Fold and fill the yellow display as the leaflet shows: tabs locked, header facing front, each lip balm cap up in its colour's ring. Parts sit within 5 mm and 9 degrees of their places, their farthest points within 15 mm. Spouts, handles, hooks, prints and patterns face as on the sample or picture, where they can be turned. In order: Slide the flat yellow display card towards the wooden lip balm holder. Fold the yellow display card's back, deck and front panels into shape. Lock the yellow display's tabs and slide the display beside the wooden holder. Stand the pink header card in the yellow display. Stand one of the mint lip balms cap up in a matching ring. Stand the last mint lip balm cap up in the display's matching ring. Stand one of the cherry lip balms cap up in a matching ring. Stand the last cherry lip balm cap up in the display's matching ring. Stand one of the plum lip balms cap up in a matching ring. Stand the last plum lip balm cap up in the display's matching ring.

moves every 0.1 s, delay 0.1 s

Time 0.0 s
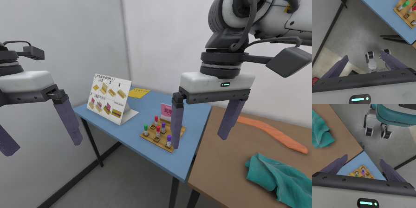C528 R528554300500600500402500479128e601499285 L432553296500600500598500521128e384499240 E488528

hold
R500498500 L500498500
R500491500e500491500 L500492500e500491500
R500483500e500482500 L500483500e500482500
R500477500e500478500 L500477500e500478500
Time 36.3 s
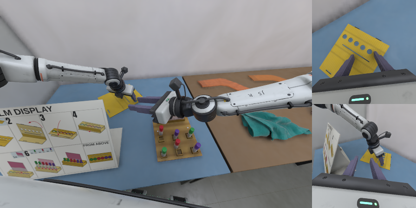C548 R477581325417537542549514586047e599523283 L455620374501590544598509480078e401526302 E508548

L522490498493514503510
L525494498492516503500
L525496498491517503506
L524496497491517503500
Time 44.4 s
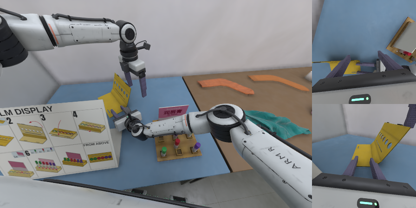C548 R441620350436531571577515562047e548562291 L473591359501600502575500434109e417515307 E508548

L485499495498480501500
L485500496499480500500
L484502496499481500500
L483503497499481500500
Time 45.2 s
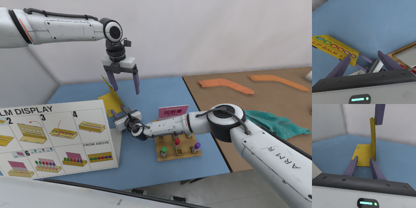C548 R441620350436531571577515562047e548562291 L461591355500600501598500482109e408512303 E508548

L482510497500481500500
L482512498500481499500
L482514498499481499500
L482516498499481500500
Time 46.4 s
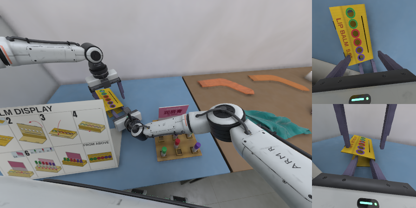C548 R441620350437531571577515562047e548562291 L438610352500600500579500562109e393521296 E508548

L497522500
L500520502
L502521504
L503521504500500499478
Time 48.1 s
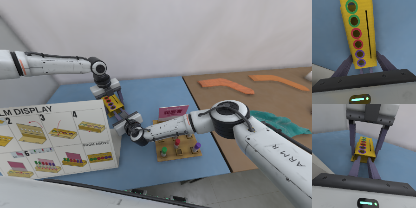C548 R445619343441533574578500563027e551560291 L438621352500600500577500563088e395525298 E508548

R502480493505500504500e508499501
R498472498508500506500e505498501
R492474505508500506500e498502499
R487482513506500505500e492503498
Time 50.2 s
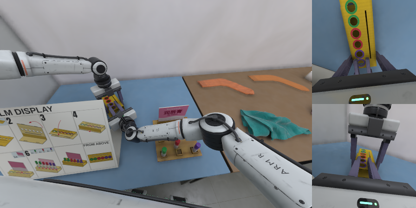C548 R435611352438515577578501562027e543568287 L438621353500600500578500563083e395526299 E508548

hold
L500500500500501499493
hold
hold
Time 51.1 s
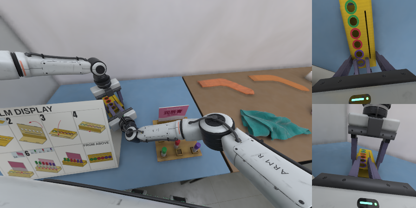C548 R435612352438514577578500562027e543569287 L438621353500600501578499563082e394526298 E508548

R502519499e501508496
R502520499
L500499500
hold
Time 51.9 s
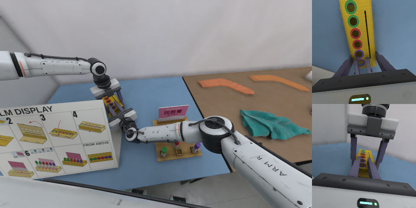C548 R436611352438514577578501562027e546569287 L439621353501600501578499563082e394526298 E508548

R520486486493494497500
R524480477498491495500
R527474469504490492500
R527469465508489490500
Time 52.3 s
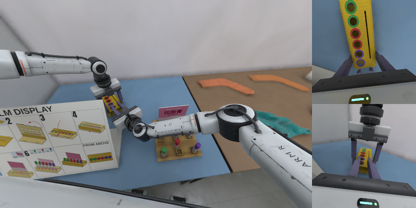C548 R445604344432522570572499570027e562557292 L438621353500600500578500562082e395525298 E508548

R525466465510489490500
R527465468509488492500
R530466473507486494500e543457495
R533472482502484497500
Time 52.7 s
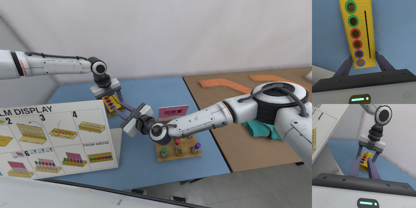C548 R457590329424523560557481580027e579539293 L438621353500600500578500562082e395525298 E508548

R534478491496483501500 L501500500500499500500
R534483498492483503500 L505495501501497500500
R533485501491483504500 L511489501501495499500
R534487502490483504500 L522492500501490499500
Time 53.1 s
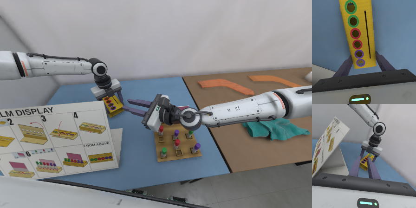C548 R471582326411525538536487592027e602540282 L440621353500600501576499565082e395525299 E508548

R537490503490484503500 L533498499500484500500
R539492502491484499500 L538500498500482500500
R539493501492485495500 L539500498500482500500e525496512
R536495500495487490500e506479499 L538500499500482500500e528496512
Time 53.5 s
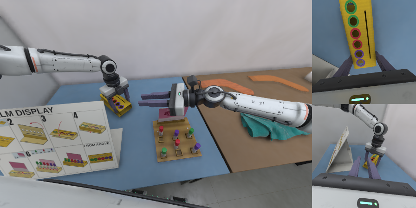C548 R488577327405528513514501599027e611549273 L454619352500600501559499581082e405524304 E508548

R534500500497490486500e503469503 L539500499500481500500e529497512
R530504500500492483500 L539499499501481499500
R526507500501494482500 L539500498501482499500
R524508501502495481500 L539500499500482500500
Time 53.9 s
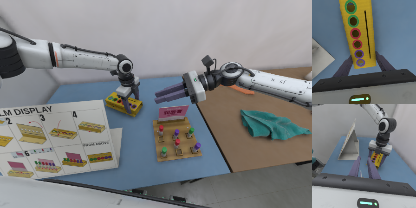C548 R502576327412548499501503600027e612535274 L471618352500600502534498594082e417522309 E508548

R525508502502495481500 L539501499500481500500
R525507502502495481500 L539500499500481500500e534500506
R525507502502496481500 L538500498500482499500e533498504
R525507501502496482500 L536500499501483499500e531500503
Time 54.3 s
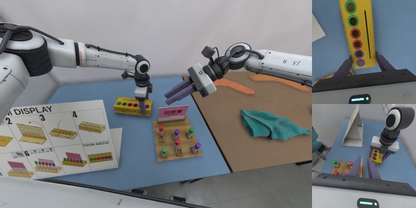C548 R512579328427568495495501600027e610527275 L486618351499600501510499600082e429523311 E508548

R524506501502496483500 L531502499501485500500
R519505501502496486500 L521507499500491500500
R514503501502498489500 L509511500500496500520
R507502501501499494500 L502508500
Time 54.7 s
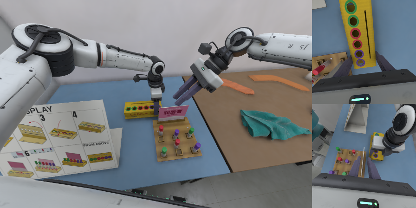C548 R523582329447585494489500599027e607518276 L499620350499600501488499599082e441525312 E508548

L500503500
hold
L500501500500500500500
L500500500
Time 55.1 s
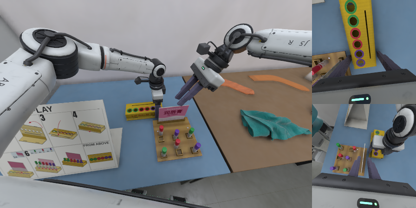C548 R524582329450587494488500599027e606517276 L500622350499600502487498599102e442526312 E508548

R500500500
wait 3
L500498500
L500490500
L500479500
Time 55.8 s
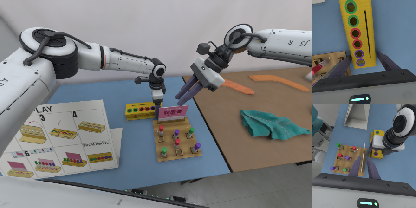C548 R524582329450586494488500599027e606517276 L500620350499600502487498599102e441525312 E508548

L500467500
L499461500
L500466500e497482496
L500476500e501486497
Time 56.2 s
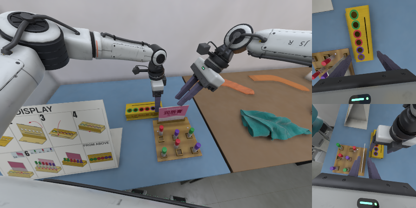C548 R524582329450586494488500599027e606517276 L500605351499600502487498599102e439517311 E508548

L500487500
L500496500
hold
hold
hold
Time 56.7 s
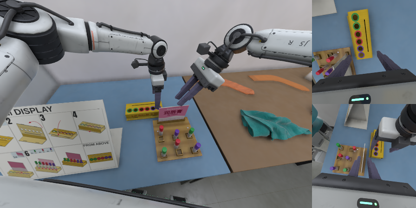C548 R524582329450586494488500599027e606517276 L500602350499600502487498599102e439515310 E508548

hold
L500500499
hold
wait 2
R500509500 L489499501
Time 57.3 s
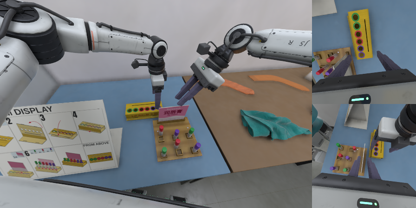C548 R524582329450586494488500599027e606517276 L500602350499600502487498599102e439515310 E508548

R500518500 L475498502
R500524500 L461498504
R501526501500500499500e498508504 L452498506e463496494
R501527501e497508504 L448498506e460496491
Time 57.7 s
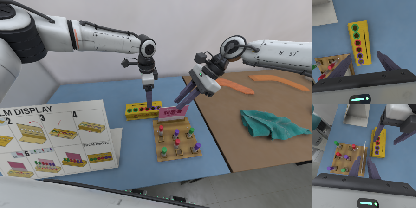C548 R524592329451587494488500599027e606521277 L484601352499600502487498599102e426513309 E508548

R499526501 L447497506e461497489
R500523501 L447497506e463499488
R500518501500500500473 L447498506e465501487
R500510501 L448497506e468502486
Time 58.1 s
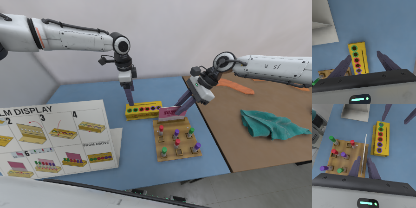C548 R524602329451587494488500599027e605525279 L461600355500600502487498599102e409513303 E508548

R500504500 L448497506e470503485
L447497506e472503485
L447497506e474504485
L448498506
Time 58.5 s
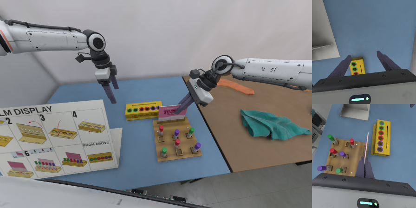C548 R524603330451587494488500599003e605526279 L438598357500600502488498599102e396515296 E508548

L451498506e478512487
L460498505
L471499503
L486499502
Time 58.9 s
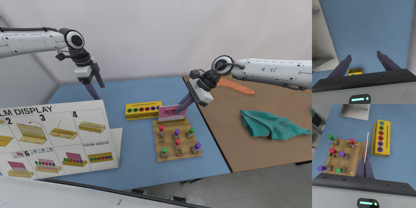C548 R524603330451587494488500599003e605526279 L421598359500600501488499599102e388518292 E508548

hold
L500500500
hold
R500498500
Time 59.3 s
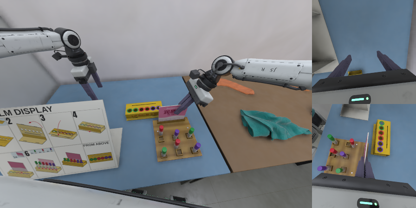C548 R524603329451587494488500599003e605526279 L419598360499600501487498599102e388519291 E508548

R500488500
R498477501
R490470506
R480470513
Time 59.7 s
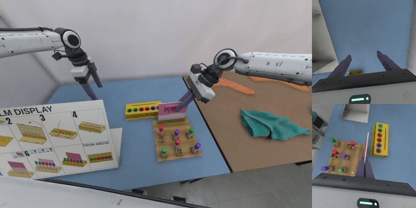C548 R522594331451587494488500599003e604522279 L419598360499600502487498599102e388519292 E508548

R469482520
R460497525
R456506528
R455506529e450507521
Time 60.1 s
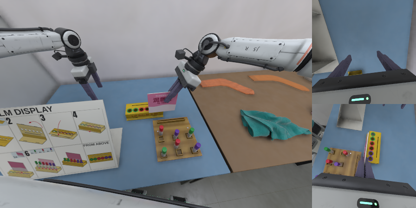C548 R506591341451587493487501599003e587523289 L419598360499600502487498599102e388519291 E508548

R456506528
R458505528
R466504523
R477503516
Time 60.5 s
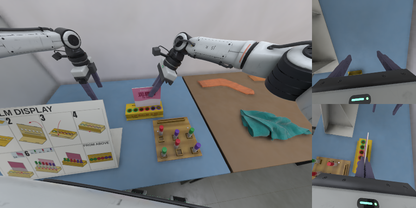C548 R490592351451587493487501599003e569526294 L419598360499600502487498599102e388519291 E508548

R489502508
R497501503
hold
hold
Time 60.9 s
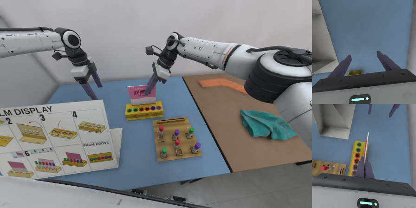C548 R486593354451587494488500599003e560529295 L419598360499600502487498599102e388519291 E508548

R500502500
R500504500
R500506500
R500508500
